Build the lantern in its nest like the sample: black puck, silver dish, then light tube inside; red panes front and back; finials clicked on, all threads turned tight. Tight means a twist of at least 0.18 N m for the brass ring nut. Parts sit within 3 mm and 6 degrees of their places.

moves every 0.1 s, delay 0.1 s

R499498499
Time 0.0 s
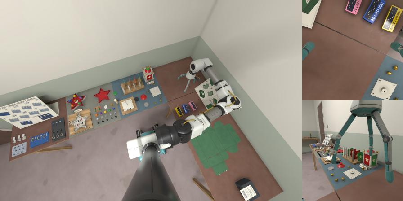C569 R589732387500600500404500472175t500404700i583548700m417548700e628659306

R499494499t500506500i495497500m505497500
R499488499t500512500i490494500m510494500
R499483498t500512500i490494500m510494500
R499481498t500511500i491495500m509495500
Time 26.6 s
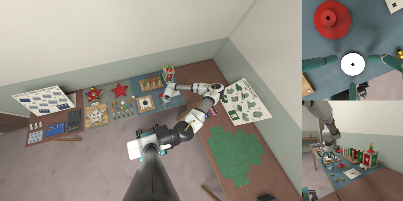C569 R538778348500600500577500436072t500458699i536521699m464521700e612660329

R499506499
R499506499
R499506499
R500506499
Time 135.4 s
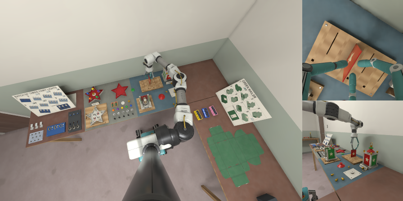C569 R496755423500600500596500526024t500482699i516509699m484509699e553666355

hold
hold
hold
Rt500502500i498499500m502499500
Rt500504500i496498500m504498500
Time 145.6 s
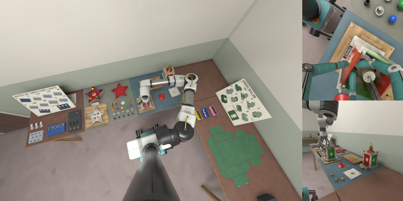C569 R486751341498600505473495596019t500484700i514508700m486508699e574664352

R499486498t500497500i502501500m498501500
R500471499t500492500i507504500m493504500
R501452500500501500500t500487500i512506500m488507500
R505439501500502500500t500489500i510506500
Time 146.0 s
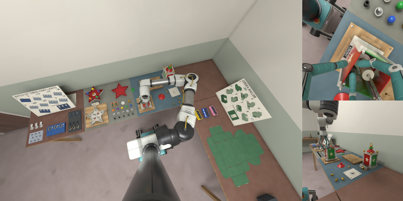C569 R486747341498600505473495596026t500480700i516510700m484510699e574662352

R512432506500505500500t500494500i506503500
R523433512499509500500
R539450521499515500500
R552472528498520500500e556487473
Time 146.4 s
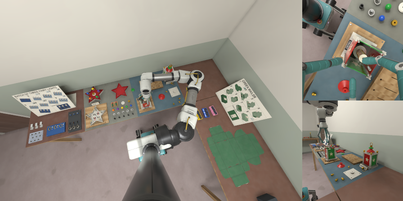C569 R490726343498600505478494597048t500470700i526515700m474515699e580652351

R560498532498523500500
R562517534498523500500
R561530533499523500500
R559536532499522500500
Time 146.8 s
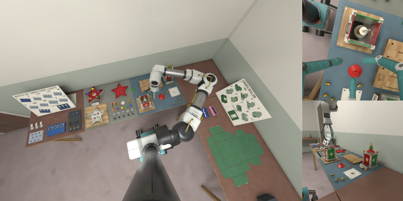C569 R509722354498600503503497600048t500470700i526515700m474515699e598651341

R558539532500522499500
R557540531499522499500
R557541531500522499500
R558540532500522500500
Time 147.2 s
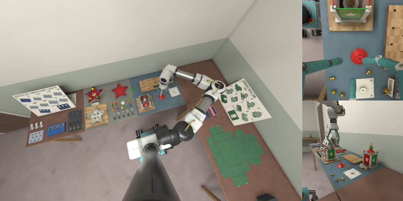C569 R528735365499600502528499596048t500470700i526515700m474515699e611656330

R558540532500522500500e520506477
R558540531500522500500
R558541531499522499500
R557540531500521499500
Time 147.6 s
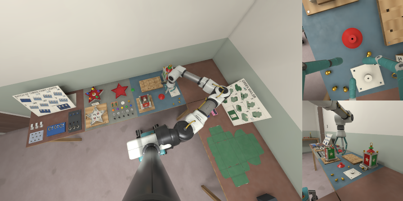C569 R548750376499600501552500585048t500470700i526515700m474515699e618659323

R555540530500521499500
R550539527500519499500
R536537519500514499500
R521532511501508500500
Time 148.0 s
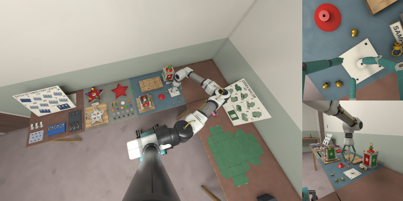C569 R567764387500600499572501570048t500470700i526515700m474515699e619662320

R509521504
hold
hold
R499499499
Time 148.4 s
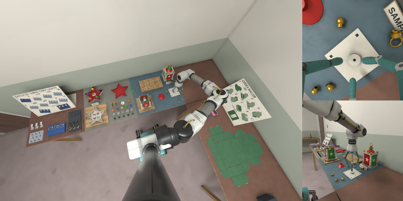C569 R572773390500600500576500565048t500470700i526515700m474515699e618665321

hold
hold
R497508501e496510505
R496519503500500499500
R496526503
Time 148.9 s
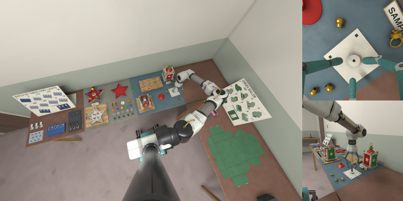C569 R572773390500600500576500565048t500470700i526515700m474515699e618664321

R497524502
R499516499
hold
R499502499
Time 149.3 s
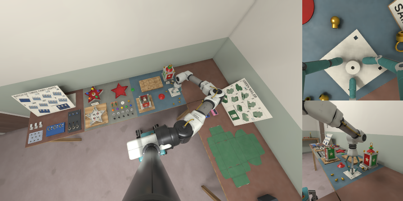C569 R572780391501600500576500565048t500470700i526515700m474515699e615668323

hold
hold
hold
Rt500505500i495497500m504498500
hold
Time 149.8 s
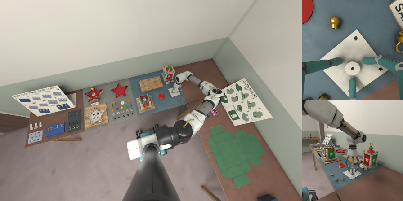C569 R572781391501600500576500565048t500470700i526515700m474515699e615668323

Rt500505500i495497500m504498500
Rt500505500i495497500m504497500
Rt500505500i495497500
Rt500505500i495497500m504498500
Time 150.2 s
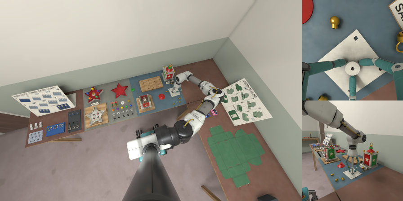C569 R572781391501600500576500565033t500477700i519511700m479512699e615668323

Rt500505500i495497500m504498500
Rt500501499i499500499m504498500
Rt500504499i494497498m504497499
Rt500511497i486492495m512493496
Rt500516495i480488492m517490493
Rt500512496i485490494m514492495
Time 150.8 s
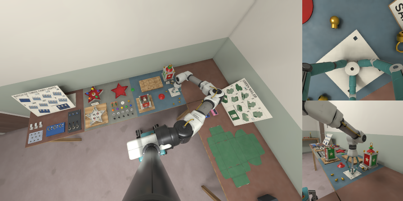C569 R572781391501600500576500565026t500481699i516510700m482511700e615668323

hold
hold
R499486498
R496472497500499500500
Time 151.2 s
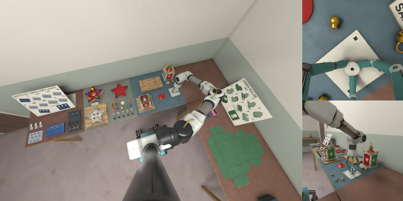C569 R572781391501600500576500565025t500481699i515509699m483511699e615668323

R482459491500492500500
R466453484500484500500
R452452478500477500500t500513496i484488494m516490494
R444453474500474500500t500514495i482487492m518489493
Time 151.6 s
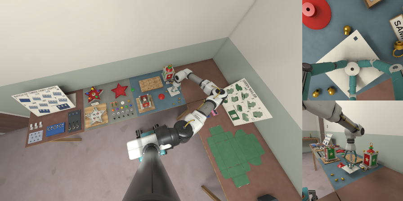C569 R565768388500600500569499573025t500481699i515509699m483511699e617665322

R441455472499472500500t500516495i480486492m520488492
R440456472499471500500
R440456472499471500500e486490517
R439457472500471500500m519487492e482489520
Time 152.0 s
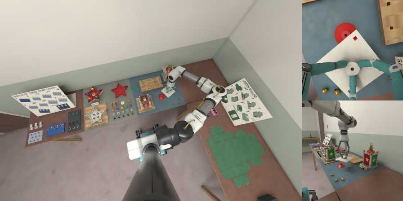C569 R545753379500600500542500591025t500482699i515509699m483511699e615662325

R439456471500471500500e479488522
R440457471500471500500
R440457471499471500500
R440457472499471500500
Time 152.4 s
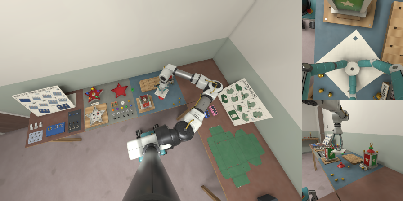C569 R525739370500600501509499600025t500481699i515509699m483510699e607658333

R439456472500471500500
R439456471500471500500
R439456471500471500500e453482527
R440460471500471500500e451481525
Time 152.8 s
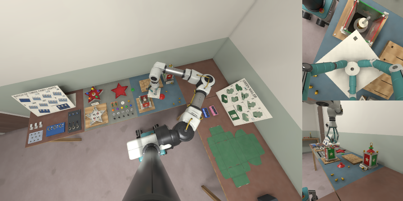C569 R505725361500600501474499597025t500481699i515509699m483510699e594654343

R443474473500472500500
R448491475500475500500
R464509482500483500500
R480520489500490501500
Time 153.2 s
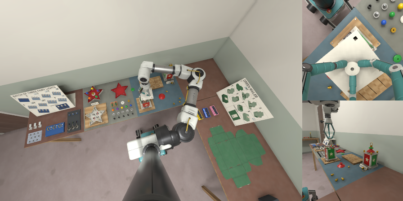C569 R487715352500600501446499584025t500481699i515509699m483510699e577647351

R493518495
hold
R500503499
hold
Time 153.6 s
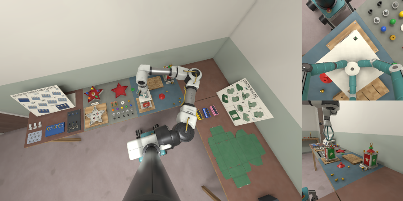C569 R484721350499600501441499581025t500481699i515509699m483510699e573650353

hold
hold
R498500498
R498502498i480485491m519487492
R497504498
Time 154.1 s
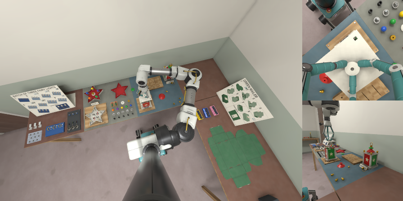C569 R484721350499600501441499581025t500481699i515509699m483510699e573650353

R498505499
R498505499
R499505498
R499505498500499500500
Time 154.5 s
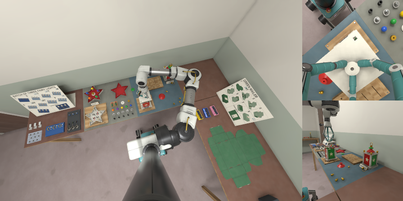C569 R483723350499600501441499581025t500481699i516509699m483510699e572651353

R499505498
R499506499
R499506499
R499506499
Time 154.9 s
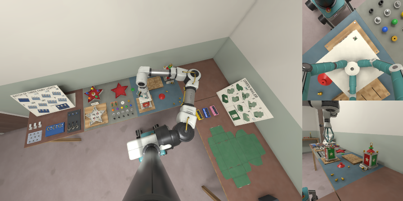C569 R483725350499600500440499580025t500481699i516509699m483510699e572652353

R499506498
R500506498
R500505498
R500505499
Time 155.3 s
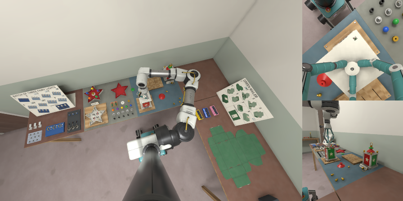C569 R483728350499600501440499580025t500481699i516509699m483510699e572654353

R499505499m518486492
R499506499
R499506498
R499506498
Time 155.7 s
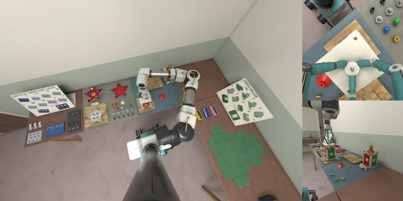C569 R483730350499600500440499580025t500481699i515509699m483510699e572655353

R499506498
R499506499
R500506499
R500505499i481485492
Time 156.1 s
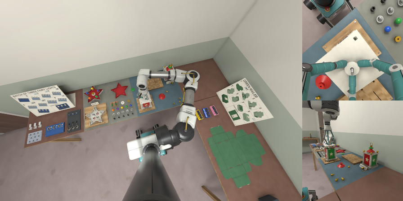C569 R483733350499600501440499580025t500481699i515509699m483510699e572656353

R500505498
R499505498
R499506498
R499506499
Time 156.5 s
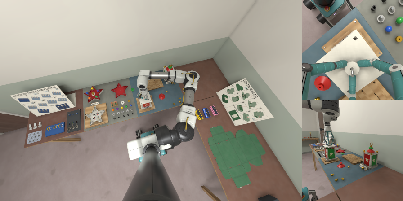C569 R483735350499600500440499580025t500481699i515509699m483510699e572657353

R500506499
R500506499
R500506498
R499506498
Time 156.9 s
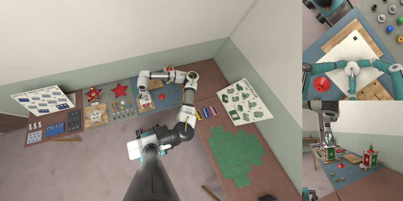C569 R484737350499600501440499580025t500481699i516508699m483510699e572658353

R499505498
R499505498
R500505498
R500506498
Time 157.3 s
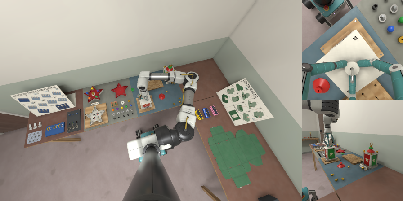C569 R483740350499600501440499580025t500481699i515508699m483510699e572660353

R500506499
R500505499
hold
hold
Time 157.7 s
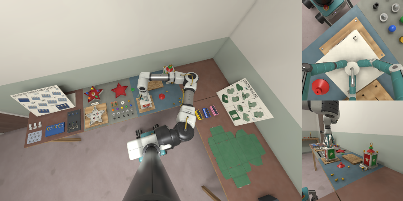C569 R484742350499600501440499580025t500481699i516508699m483510699e572661352

R499500498
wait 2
Rt500508498i490492497m510493497
Rt500499500i500500501m501500500
Ri501500500m499500500
Rt500499500i501500500m499501500
Rt500498500i501501499m498501500
Rt500497500i502501500m498501500
Rt500494500i508504500m495502500
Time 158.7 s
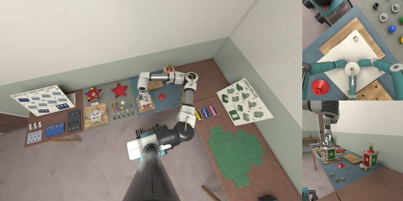C569 R484742350499600501440499580030t500478699i517510699m480512699e572661353

Ri508504500m496502500
Ri508505500m498501500
Ri505503500
Ri500501500
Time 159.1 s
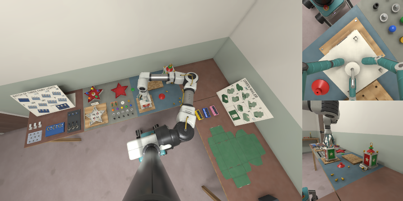C569 R483742350499600501440499580043t500473699i526515699m476513699e572661353

Ri498499500
Rt500503499i496498499m504498499
Rt500508499i491495498m510495498
Rt500499500i499499500m499501500
Rt500496501
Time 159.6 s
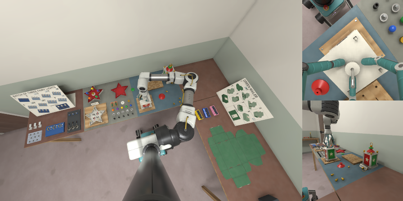C569 R483742350499600501440499580035t500477698i522513698m481511698e572661353

R499497499m494503501
R499486499m498501501
R500471499
R502452499500501501500
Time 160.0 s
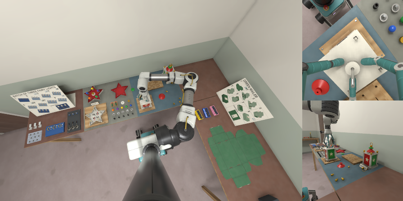C569 R483741350499600500440499580042t500473699i523513699m476514699e572661353

R505438499499503501500
R515431501499508502500e521469493
R527432503498515503500e534469487
R545450506497525505500
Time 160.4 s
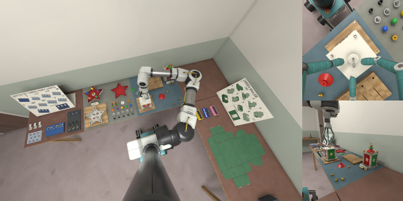C569 R485723350498600500443499582042t500473699i523513699m476514700e575652352

R561471508497533506500
R570498509496538507500
R573517509496539508500
R571531508495538508500
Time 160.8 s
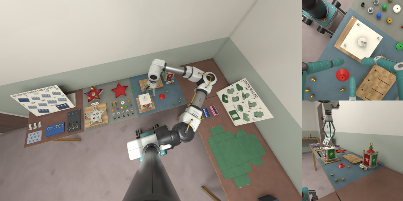C569 R503710353490600499474499597042t500473699i523513699m476514700e597648342

R569537508494537507500
R567540508493537507500
R566542508492536507500
R567542508492536507500
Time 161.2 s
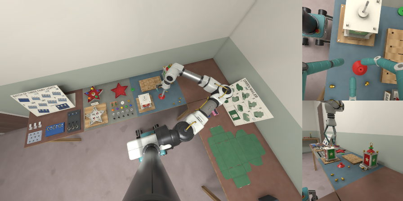C569 R525722357480598498518505598042t500473699i523513699m476514700e619654320

R568542509491536507500
R568542509490535506500
R567541509489535507500
R567542509488535507500
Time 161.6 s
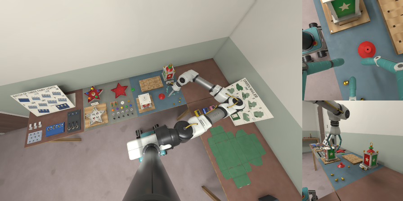C569 R547737360471596498556519581042t500473699i523513699m476514700e631655301

R568542509488535507500
R568542509487534506500
R567542509486534506500
R565541509485533506500
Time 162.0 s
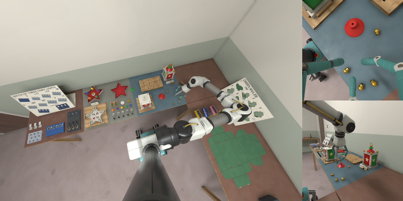C569 R570751364462592497580535549042t500473699i523513699m476514700e635654291

R559541507486530505500
R540538505490522504500
R519533502494514502500
R504521500
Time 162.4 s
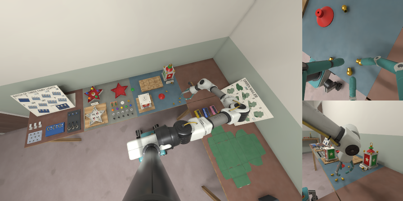C569 R589765366454589496588546512042t500473699i523513699m476514700e634656292

hold
hold
hold
hold
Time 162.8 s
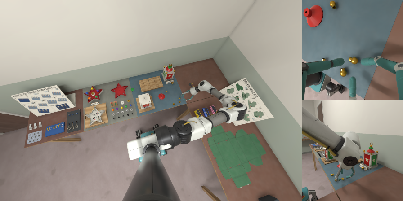C569 R590771367453588497588547506042t500473699i523513699m476514700e634658293

hold
hold
R498498499
R498498500
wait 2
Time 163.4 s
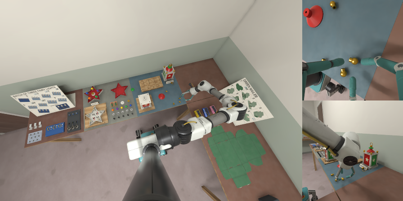C569 R590771367454588497588547506042t500473699i523513699m476514700e634658293

hold
R500488500500497500500t500503500i498499500m503498500
R501480502500492499500t500505500i496498500m505497500
R502481506500483499500t500505500
R502490509500475499500t500503500i497498500m503498500
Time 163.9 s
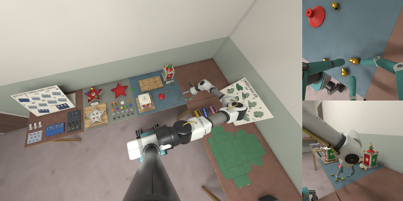C569 R590768367454589495588546509036t500476699i522512699m479512700e634657294

R498504507500477500500t500504499i495497499m506496498
R494514503500483500500t500501500i499500500m501499500
R494513499
Ri501501501
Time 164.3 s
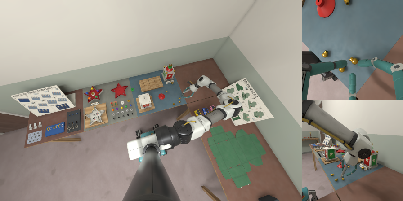C569 R590768369457589484583546530025t500480699i517510699m484509699e630661300

hold
R499499498
hold
hold
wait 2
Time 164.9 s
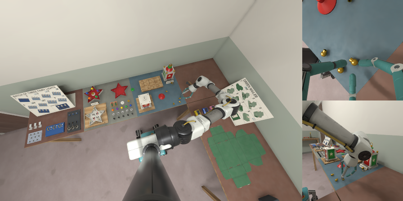C569 R590770369457589483583546533028t500479699i518511700m483510700e630662302

R500499499
hold
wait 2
R496504497e496499507
R493510496
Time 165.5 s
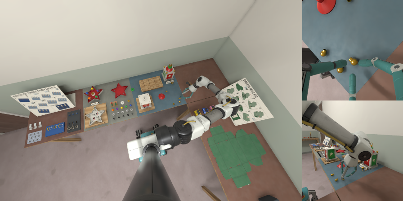C569 R590771369457589483583546533028t500479699i518511700m483510700e630662302

R490517495
R489520494
R490518495
R492514495
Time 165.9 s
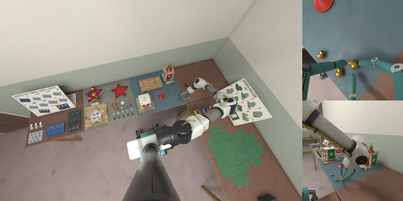C569 R587779368457589483583546533028t500479699i518511700m483510700e628665304

R494508497
hold
hold
Rm499501500
hold
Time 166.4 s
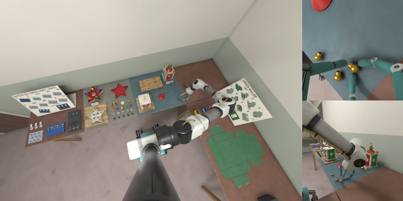C569 R585781368457589483583546533027t500479699i517510699m482509699e628666305

Ri501501501m499502500
Rt500505500i497498500m504499500
hold
Rt500505500i496498500
Rt500505500i496499501m503499501
Rt500501500i500501501m500501501
